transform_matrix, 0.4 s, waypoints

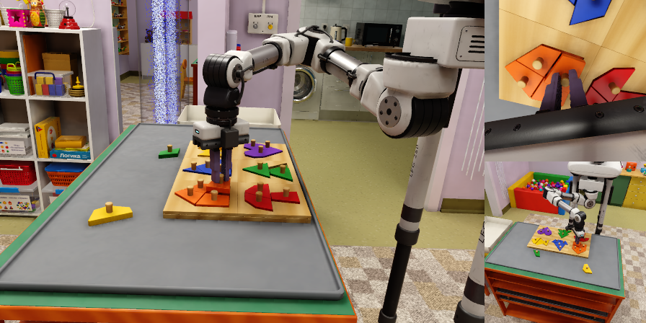R 617 -29 61, 0 0 -100, -85 -52 0, 13. Base. Camera 590 780 388, -2 -94 -34, -100 1 4
matrix: 0.524 -0.852 0.000 0.617 -0.852 -0.524 -0.005 -0.029 0.004 0.002 -1.000 0.061; gripper: 0.013
base: 0.000 0.000 0.000

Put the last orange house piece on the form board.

matrix: 0.524 -0.852 0.001 0.618 -0.852 -0.524 -0.004 -0.028 0.004 0.002 -1.000 0.052; gripper: 0.000
